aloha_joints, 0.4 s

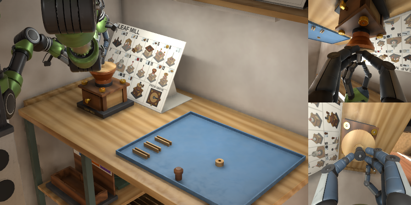R joints -49 47 65 -19 -80 -152, 556 272 236, -4 -2 -100, -95 -31 5, 23, tips 0 -20 146, 12 22 147, -12 18 147. L joints 38 -11 125 38 -62 -152, 496 326 198, 59 -57 -57, 70 71 0, 4, tips 0 13 145, 12 -8 147, -12 -9 146. Torso joints 713. Base. Camera -564 -1135 880, 64 64 -44, 70 -72 -3
[0.661, -0.184, 2.182, 0.656, -1.075, -2.658, 0.03, 0.000, 0.013, 0.145, 0.012, -0.008, 0.147, -0.012, -0.009, 0.146, -0.850, 0.821, 1.143, -0.324, -1.394, -2.647, 0.18, 0.000, -0.020, 0.146, 0.012, 0.022, 0.147, -0.012, 0.018, 0.147, 0.713, 0.000, 0.000, 0.000]

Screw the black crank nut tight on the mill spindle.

[0.660, -0.183, 2.180, 0.653, -1.074, -2.657, 0.00, 0.000, 0.006, 0.142, 0.012, -0.003, 0.145, -0.012, -0.005, 0.144, -0.871, 0.857, 1.057, -0.498, -1.470, -2.325, 0.02, 0.000, -0.005, 0.140, 0.012, 0.008, 0.143, -0.012, 0.006, 0.142, 0.713, 0.000, 0.000, 0.000]
